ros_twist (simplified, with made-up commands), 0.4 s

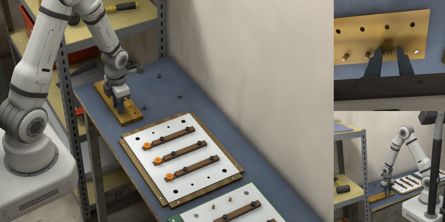R 426 110 33, 0 0 -100, -8 -100 0, 26. Base. Camera -238 -1203 1344, 41 62 -67, 84 -55 0

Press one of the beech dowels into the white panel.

twist: {linear: {x: 0.000, y: 0.000, z: 0.000}, angular: {x: 0.00, y: 0.00, z: 0.00}}
gripper: {position: 0.000}
cmd_vel: {linear: {x: 0.000, y: 0.000}, angular: {z: 0.000}}
